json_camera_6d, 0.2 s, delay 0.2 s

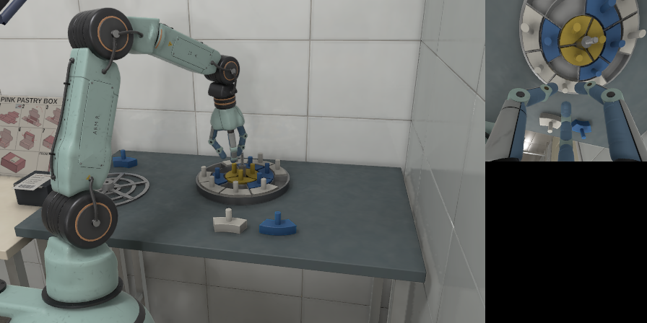R -32 -20 1294, 9 89 45, 95 5 -30, 31, tips 0 -23 147, 21 12 146, -20 12 146. Base. Camera 600, -2 -93 -37
{"arm": {"position": [-0.032, -0.020, 1.294], "rotation": [0.291, -0.459, 0.839, 0.952, 0.053, -0.301], "gripper": 0.031, "thumb": [0.000, -0.023, 0.147], "index": [0.021, 0.012, 0.146], "middle": [-0.020, 0.012, 0.146]}, "base": [0.000, 0.000, 0.000]}

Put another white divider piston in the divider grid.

{"arm": {"position": [-0.034, 0.019, 1.217], "rotation": [0.008, -0.410, 0.912, 0.998, -0.049, -0.030], "gripper": 0.031, "thumb": [0.000, -0.023, 0.147], "index": [0.021, 0.012, 0.146], "middle": [-0.020, 0.011, 0.146]}, "base": [0.000, 0.000, 0.000]}
